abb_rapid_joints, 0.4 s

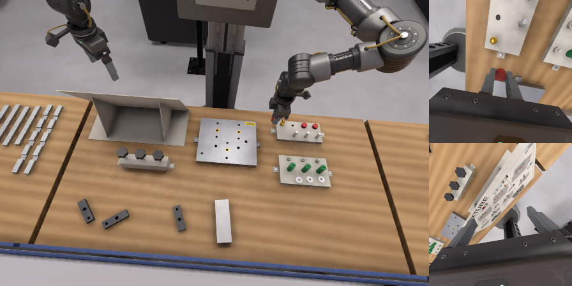R joints 134 49 -133 125 -69 18 -167, 431 -361 332, 0 0 -100, -56 -83 0, 110. L joints 87 38 -118 127 -66 -20 88, 374 259 103, 0 0 -100, 100 7 0, 23. Torso joints 881. Base. Camera 942 57 857, -48 -4 -88, -14 99 3
T_ROB_R: MoveAbsJ [133.9,49.2,-132.6,124.6,-68.9,18.2,-167.3], vmax, fine, tool0;
T_ROB_R: g_MoveTo 110.0;
T_ROB_L: MoveAbsJ [86.7,38.3,-118.4,126.5,-66.3,-19.8,88.4], vmax, fine, tool0;
T_ROB_L: g_MoveTo 22.8;
Set_torso [880.6];
Set_base [0.0,0.0,0.0];

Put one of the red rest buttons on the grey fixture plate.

T_ROB_R: MoveAbsJ [133.9,49.3,-132.6,124.5,-68.9,18.3,-167.4], vmax, fine, tool0;
T_ROB_L: MoveAbsJ [86.6,21.4,-115.0,116.6,-67.5,-14.3,96.8], vmax, fine, tool0;
T_ROB_L: g_MoveTo 0.0;
Set_base [-0.2,0.0,0.0];
